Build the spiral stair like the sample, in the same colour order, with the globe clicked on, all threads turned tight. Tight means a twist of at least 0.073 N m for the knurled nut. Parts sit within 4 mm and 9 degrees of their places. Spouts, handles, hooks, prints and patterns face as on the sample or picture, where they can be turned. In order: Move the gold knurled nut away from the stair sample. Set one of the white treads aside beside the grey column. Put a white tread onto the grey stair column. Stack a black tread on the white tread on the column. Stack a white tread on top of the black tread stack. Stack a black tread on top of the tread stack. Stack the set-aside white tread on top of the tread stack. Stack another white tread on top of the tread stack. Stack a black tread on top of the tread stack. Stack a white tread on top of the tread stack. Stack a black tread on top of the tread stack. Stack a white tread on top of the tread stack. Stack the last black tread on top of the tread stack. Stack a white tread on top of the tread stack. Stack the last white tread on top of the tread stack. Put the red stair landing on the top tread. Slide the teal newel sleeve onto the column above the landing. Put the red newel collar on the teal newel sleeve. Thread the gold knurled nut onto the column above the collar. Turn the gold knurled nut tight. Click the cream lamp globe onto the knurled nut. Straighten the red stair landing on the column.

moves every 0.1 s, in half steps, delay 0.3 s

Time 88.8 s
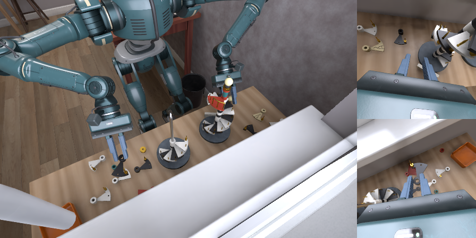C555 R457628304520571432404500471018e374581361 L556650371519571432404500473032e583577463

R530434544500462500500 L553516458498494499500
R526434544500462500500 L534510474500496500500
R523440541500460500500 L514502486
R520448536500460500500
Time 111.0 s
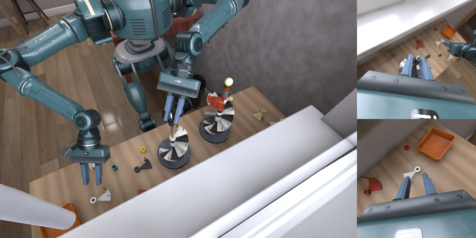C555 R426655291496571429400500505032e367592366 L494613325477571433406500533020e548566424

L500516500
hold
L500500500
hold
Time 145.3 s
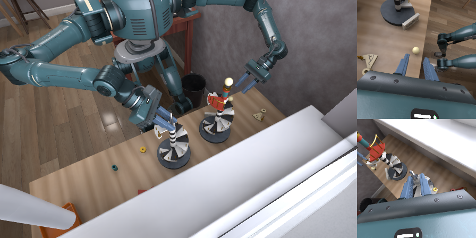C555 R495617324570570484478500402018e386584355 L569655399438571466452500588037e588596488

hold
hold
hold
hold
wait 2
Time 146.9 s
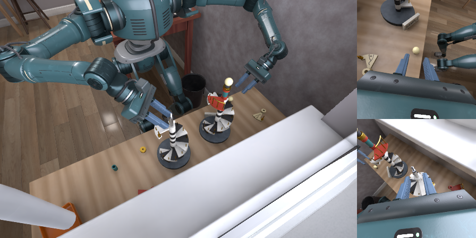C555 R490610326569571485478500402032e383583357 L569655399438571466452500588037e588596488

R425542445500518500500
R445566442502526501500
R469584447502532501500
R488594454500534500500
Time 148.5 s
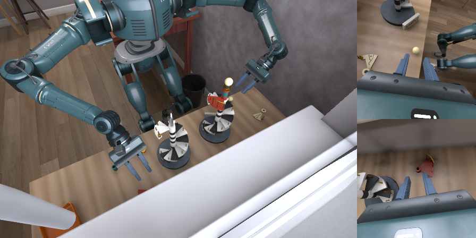C555 R469655298545571446423500436032e379596358 L569655399438571466453500588037e588596488

R505504491
R511512483
R520524471
R528532461
R527532463
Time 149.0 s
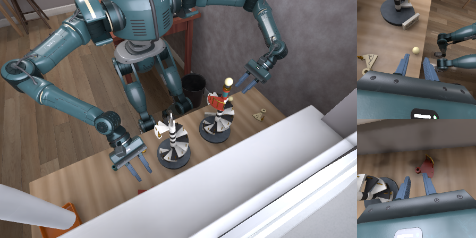C555 R470655297545571446423500436032e379596358 L569655399438571466452500588037e588596488

R520528471
R511522483
R508518490
R504510495
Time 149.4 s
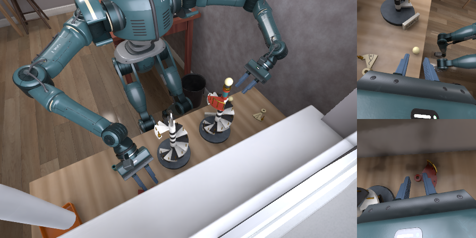C555 R475661290545571446423501436032e388599355 L569655399438571466452500588037e588596488

hold
hold
R498500499500500500468
hold
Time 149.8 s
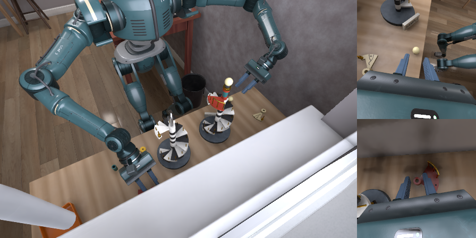C555 R477665288545571446423500436032e391601354 L569655399438571466452500588037e588596488

hold
hold
hold
hold
hold
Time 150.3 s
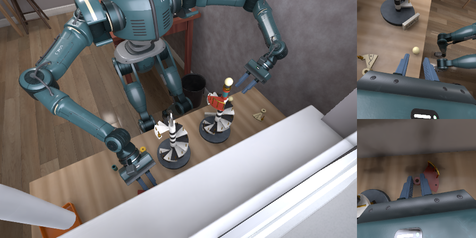C555 R476665288545571446423500436018e391601354 L569655399438571466452500588037e588596488

hold
R500486500
R500468500
R499438504e487468501
R496416509498496499500
R487404523500490500500
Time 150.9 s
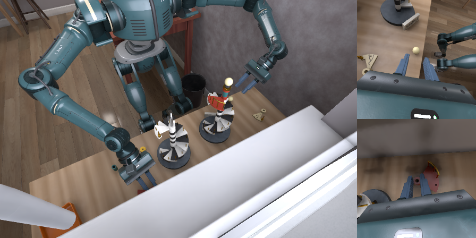C555 R476663288545571446423500436018e391600354 L569655399438571466453500588037e588596488

R477400536500484500500
R474400544500480500500
R477402547499480502500
R486404553499480502500
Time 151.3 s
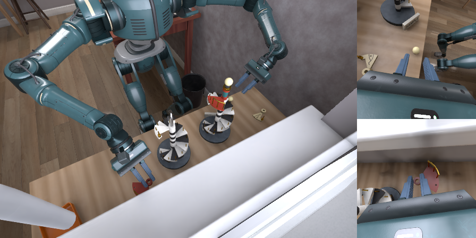C555 R475645291548571448426500432018e386593355 L569655399438571466452500588037e588596488

R495404556500480500500e469470520
R510408562500480500500
R525414568502482501500
R539420571502484501500
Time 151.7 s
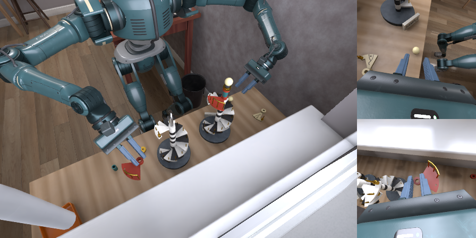C555 R470624302555571455437500422018e375587360 L569655399438571466453500588037e588596488

R548428570500484500500
R551436567500486500500
R547444561500488500500
R535458543500492500500
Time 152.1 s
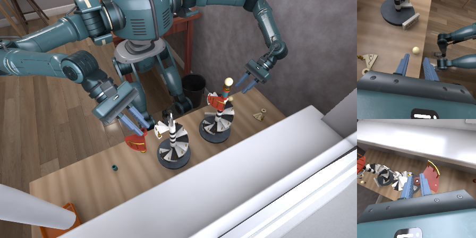C555 R476606316560571463447500415018e374581362 L569655399438571466453500588037e588596488

R522474526500494500500
R510488513
R503496503
hold
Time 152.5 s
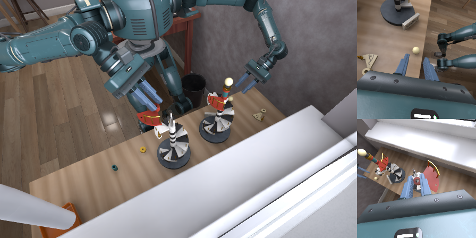C555 R485595328563571467454500411018e380576359 L569655399438571466453500588037e588596488

hold
hold
R511502494e510492497
R523504490e520490493
R534502483
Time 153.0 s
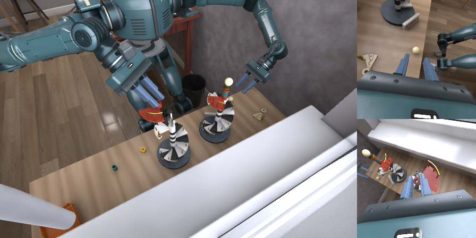C555 R486594328563571468455500411018e381576359 L569655399438571466453500588037e588596488

R536506480
R531508482
R521512489
R510520495
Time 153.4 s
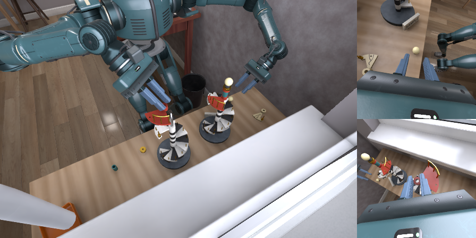C555 R491595326563571468455500411018e385574357 L569655399438571466452500588037e588596488

R503530499
R498540499
R500546500
R500540500
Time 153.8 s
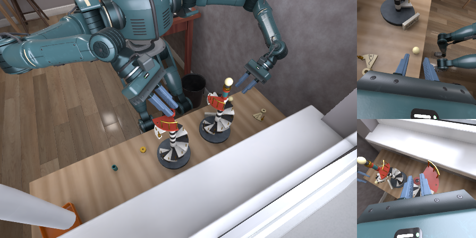C555 R495598324563571468455500411018e389575355 L569655399438571466452500588037e588596488

R500534500
R500530500
R500530500
R500524500
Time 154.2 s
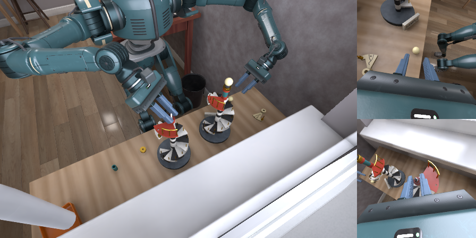C555 R495607324563571468455500411018e388578355 L569655399438571466453500588037e588596488

R500518500
R500510500
R500510500
hold
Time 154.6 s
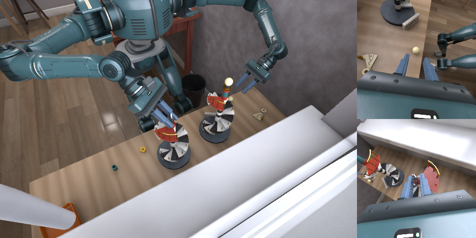C555 R495612324563571468455500411018e387581355 L569655399438571466453500588037e588596488

hold
R500504500e502490501
R500500500502500501515e502490501
hold
hold
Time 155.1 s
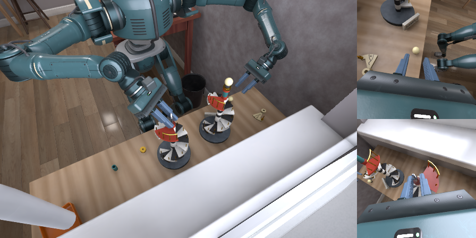C555 R495612324564570467455500411018e387581355 L569655399438571466452500588037e588596488

hold
hold
hold
R492488503500500500496
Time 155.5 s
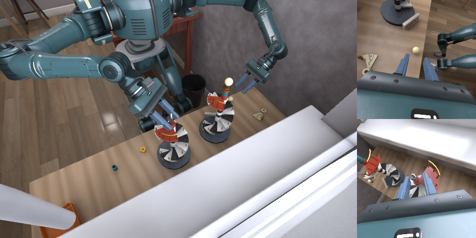C555 R495612324563570468455500411033e387580355 L569655399438571466452500588037e588596488

R481476510
R463460518
R449454521500498500500
R434478509500490500500
R426516493500480500500
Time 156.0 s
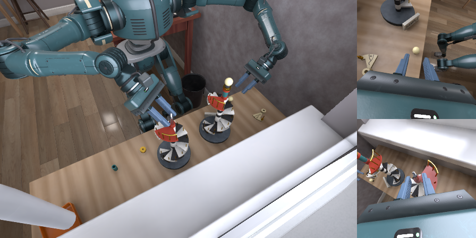C555 R493609325563570468455500411029e385579356 L569655399438571466452500588037e588596488

R423548477500474500500
R424564470500472500500
R424570468500470500500
R425570467500470500500
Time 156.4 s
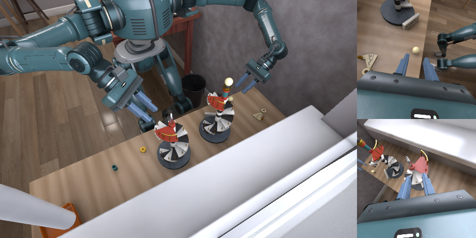C555 R478607326566570474464500407029e373581362 L569655399438571466453500588037e588596488

R425570467499470502500
R424572468499470502500
R424572468498470499500
R422574468498468499500
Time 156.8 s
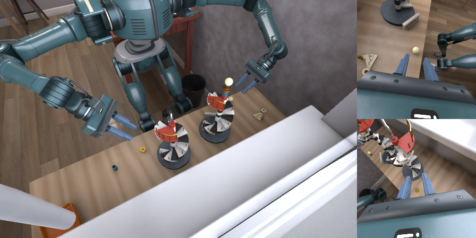C555 R460624318570571492488501401029e362589369 L569655399438571466452500588037e588596488

R423572466497468501500
R425570467497468501500
R430566471499472502500e528514479
R435562473499474502500e536514473
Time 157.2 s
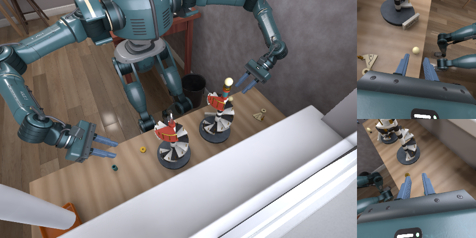C555 R445638313571570506508501400029e362592370 L569655399438571466452500588037e588596488

R452544479497480501500
R470528488497488501500
R487512495
hold
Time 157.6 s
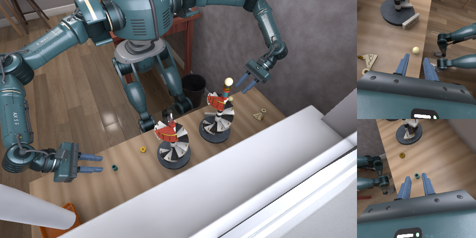C555 R431651307568570520528500404029e368595365 L569655399438571466453500588037e588596488

R498502499502500501500
hold
R501500498500500500500
hold
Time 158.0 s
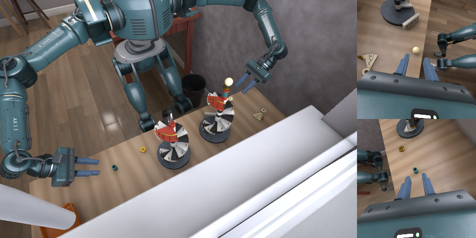C555 R428654306567571522531500405029e370597364 L569655399438571466452500588037e588596488

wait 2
R507506503
R518514509
R533526515
R543534517
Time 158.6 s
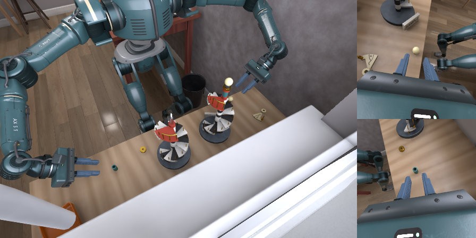C555 R428654306567571522531500405029e371597363 L569655399438571466452500588037e588596488

R543534517
R533530515
R520524510
R511520504
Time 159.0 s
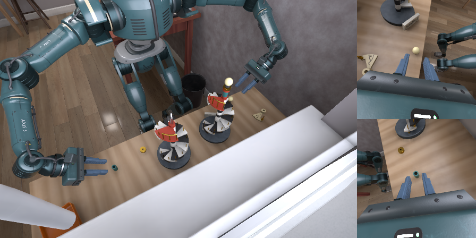C555 R434658308567571522531500405029e371599363 L569655399438571466453500588037e588596488

R506512500
hold
hold
R498500499500500500471
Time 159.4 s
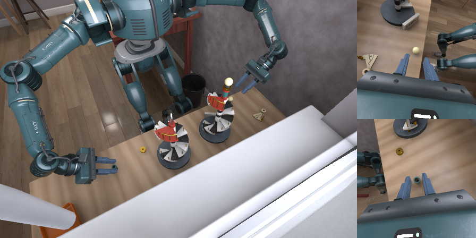C555 R439664310567571522531500405029e373601362 L569655399438571466453500588037e588596488

hold
hold
hold
hold
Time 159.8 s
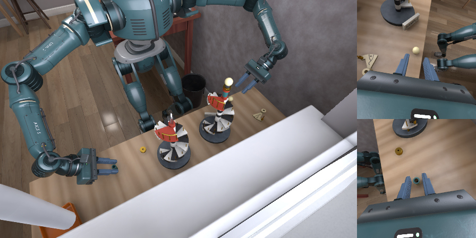C555 R440665310567571522531500405024e373601362 L569655399438571466452500588037e588596488

hold
R500484500
R502466501
R506438502
R515416506
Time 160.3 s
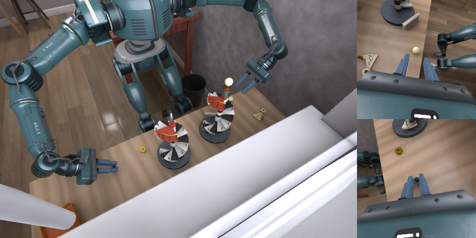C555 R440665310567571522531500405016e373601362 L569655399438571466452500588037e588596488

R535406516
R557408524e496466500
R566412528
R570414529
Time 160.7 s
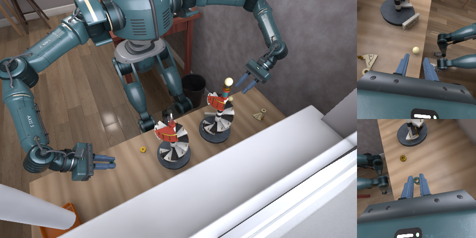C555 R442650311567571522531500405016e370595364 L569655399438571466452500588037e588596488

R570416529
R570414529
R570412529
R570414529
